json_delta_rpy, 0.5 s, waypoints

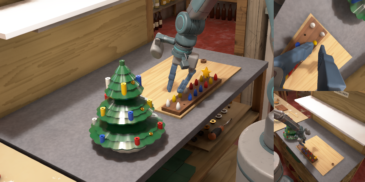R 476 55 74, 19 17 -97, 74 62 26, 20. Camera -447 891 690, 72 -53 -45, -61 -79 -6

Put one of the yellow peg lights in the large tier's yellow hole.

{"arm": {"position": {"x": 0.6, "y": -1.8, "z": -36.3}, "rotation": {"roll": -0.5, "pitch": -0.3, "yaw": 0.1}}}
